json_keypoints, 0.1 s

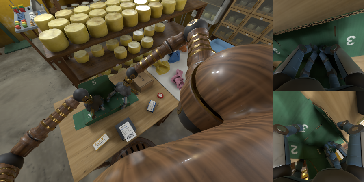R 523 -121 61, 3 52 -86, 5 85 52, 146, tips 0 -80 179, 88 0 179, 0 85 179, -90 1 178. L 553 35 25, 10 -15 -98, -46 87 -18, 16, tips 0 18 180, 17 1 179, 0 -18 179, -18 0 179. Base. Camera 94 -38 813, 46 -29 -84, -53 -85 0
{"right": {"points": [519.2, -183.4, 164.0, 519.0, -192.2, 18.4, 527.4, -50.6, 104.2], "thumb": [0.0, -80.2, 178.5], "index": [88.5, 0.2, 178.7], "middle": [-0.1, 85.1, 179.2], "ring": [-89.7, 1.4, 178.3]}, "left": {"points": [540.4, 52.9, 143.3, 544.2, 50.7, 22.0, 561.0, 19.0, 28.6], "thumb": [0.0, 18.0, 179.8], "index": [17.5, 0.8, 178.7], "middle": [0.3, -18.1, 178.8], "ring": [-18.0, -0.1, 179.2]}, "base": [0.0, 0.0, 0.000]}

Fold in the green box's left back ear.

{"right": {"points": [517.8, -184.2, 155.2, 517.4, -190.9, 7.4, 526.0, -46.3, 102.1], "thumb": [0.0, -86.7, 178.9], "index": [85.8, -0.1, 179.3], "middle": [0.0, 84.8, 179.2], "ring": [-85.2, 0.1, 178.9]}, "left": {"points": [529.7, 55.9, 169.9, 535.0, 55.3, 47.9, 558.0, 18.1, 57.3], "thumb": [0.0, 27.1, 183.1], "index": [17.5, -0.1, 178.7], "middle": [-0.1, -18.6, 179.2], "ring": [-18.4, -0.2, 179.4]}}
